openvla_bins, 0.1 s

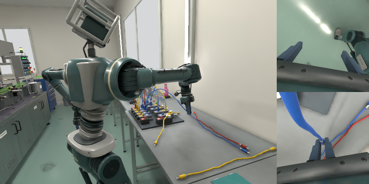R 352 142 1036, 20 97 11, 63 -21 74, 12. L -445 314 1170, 7 97 21, 73 10 -68, 110. Base. Camera 1332, -6 -97 -22

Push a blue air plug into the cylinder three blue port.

109 119 134 142 127 144 0 128 128 128 128 128 128 255 128 128 128
